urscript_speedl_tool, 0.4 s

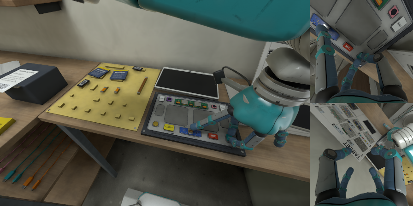R 259 -122 234, 27 96 4, -94 26 23, 60, tips 0 -37 123, 36 0 123, 0 36 123, -36 0 123. L 174 238 130, 0 100 1, 23 -1 97, 5, tips 0 8 122, 87 0 116, 0 -10 122, -86 0 116. Base. Head 13 46. Camera 260, 0 72 70, 100 0 0

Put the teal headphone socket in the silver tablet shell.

speedl(in_tool([0.000, 0.000, 0.000, 0.00, 0.00, 0.00]), a=5) # right
rq_move(134) # right
set_thumb([0.000, 0.000, 0.000]) # right
set_index([0.000, 0.000, 0.000]) # right
set_middle([0.000, 0.000, 0.000]) # right
set_ring([0.000, 0.000, 0.000]) # right
speedl(in_tool([0.000, 0.000, 0.000, 0.00, 0.00, 0.00]), a=5) # left
rq_move(243) # left
set_thumb([0.000, 0.010, 0.001]) # left
set_index([0.003, 0.000, -0.002]) # left
set_middle([0.000, -0.009, 0.003]) # left
set_ring([-0.015, 0.000, -0.010]) # left
set_base([0.000, 0.000, 0.000])
set_head([0.00, 0.00])
